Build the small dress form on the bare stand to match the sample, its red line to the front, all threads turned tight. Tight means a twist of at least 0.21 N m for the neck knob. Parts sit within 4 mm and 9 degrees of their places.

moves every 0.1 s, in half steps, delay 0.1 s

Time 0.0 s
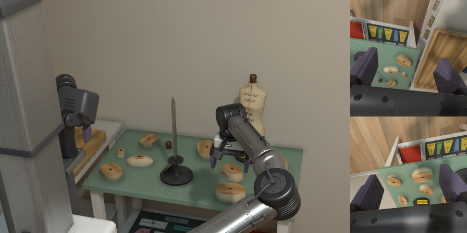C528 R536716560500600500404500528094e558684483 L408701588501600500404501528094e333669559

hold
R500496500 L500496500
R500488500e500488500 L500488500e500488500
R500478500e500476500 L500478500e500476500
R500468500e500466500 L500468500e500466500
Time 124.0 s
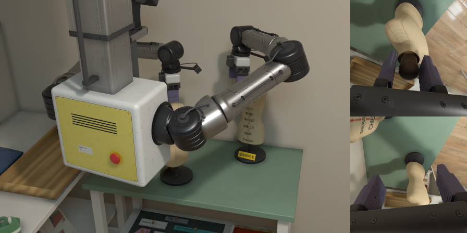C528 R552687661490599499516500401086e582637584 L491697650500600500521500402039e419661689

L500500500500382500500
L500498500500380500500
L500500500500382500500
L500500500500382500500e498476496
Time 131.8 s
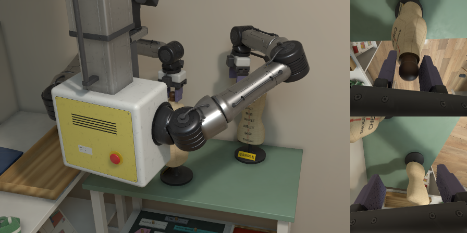C528 R552687661490599499516500401086e582637584 L491697650500600500592500461039e418651688

L500500500501382498500e497476493
L500500500501382498500
L498500499500380500500
L500500500500382500500e498472492
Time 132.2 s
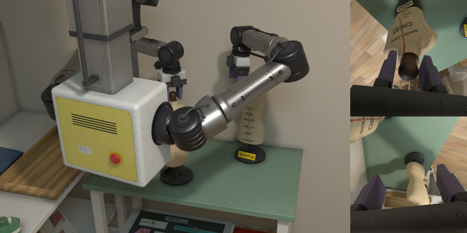C528 R552687660490599499516500401086e582637584 L491697650500600500588500548039e417645686

L500498500500382500500
L500500500500380500500
L500500500500382500500e501470488
L500500500500382500500
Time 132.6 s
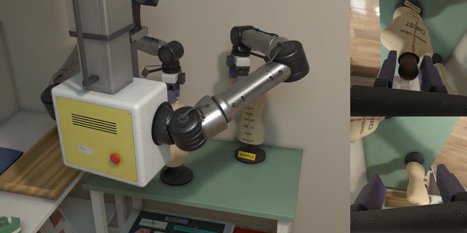C528 R552687661490599499516500401086e582637584 L491697650500600500517500599039e417640684

L500500500500382500500
L500500500502382501500e503466485
L500498500503382499500
L500498500501380498500e501462481
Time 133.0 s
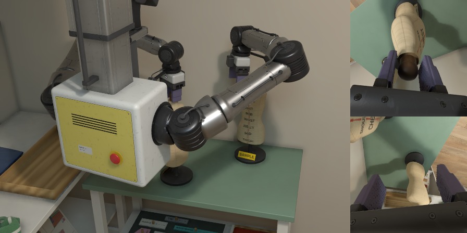C528 R552687661490599499516500401086e582637584 L491697650500600500434500575039e418633682

L500500500500382500500
L500500500500382500500e503462478
L500500500501382498500
L500500500501382498500
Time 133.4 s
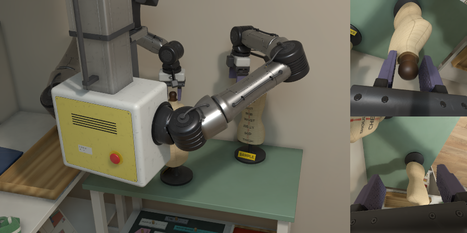C528 R552687661490599499516500401086e582637584 L491697650500600500400500496039e418625677

L499500502500388500500e506460473
L500500500500406500500
L500498500500424500500
L499500497500434500461e520434439
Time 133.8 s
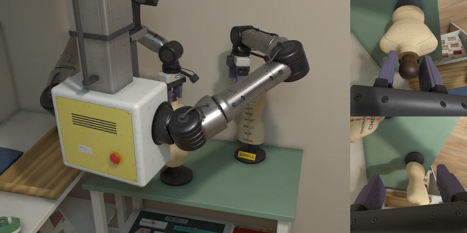C528 R552687661490599499516500401086e582637584 L491697651500600500434500424039e420617672

L500500500500454500500e527424424
hold
L499500502500496500500
hold
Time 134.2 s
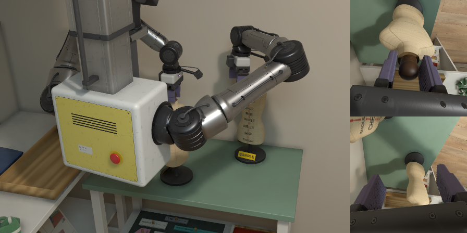C528 R552687660490599499516500401086e582637584 L491697650500600500464500407034e423606661

hold
L499498502500502500500
L500498500500536500500
L500500500500582500500e489528531
